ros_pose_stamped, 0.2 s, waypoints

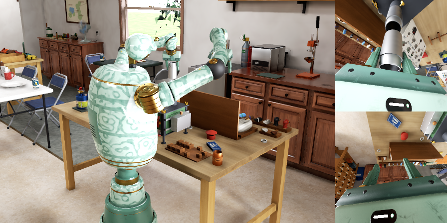R 565 -8 504, 34 25 -91, -58 81 0, 66. L 480 447 442, 24 35 -90, -82 58 0, 55. Base. Camera -489 -1577 872, 40 86 -31, 91 -42 0
right_pose: {position: {x: 0.5650, y: -0.0078, z: 0.5041}, orientation: {x: -0.297, y: 0.931, z: 0.067, w: 0.204}}
right_gripper: {position: 0.0664}
left_pose: {position: {x: 0.4803, y: 0.4475, z: 0.4415}, orientation: {x: -0.448, y: 0.867, z: 0.102, w: 0.193}}
left_gripper: {position: 0.0553}
base: {forward: 0.0000, left: 0.0000, turn_left: 0.000}

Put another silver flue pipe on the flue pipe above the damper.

right_pose: {position: {x: 0.5649, y: -0.0080, z: 0.5042}, orientation: {x: -0.297, y: 0.931, z: 0.067, w: 0.204}}
left_pose: {position: {x: 0.4765, y: 0.4356, z: 0.4381}, orientation: {x: -0.448, y: 0.867, z: 0.102, w: 0.194}}
left_gripper: {position: 0.0452}
base: {forward: 0.0000, left: 0.0001, turn_left: 0.000}
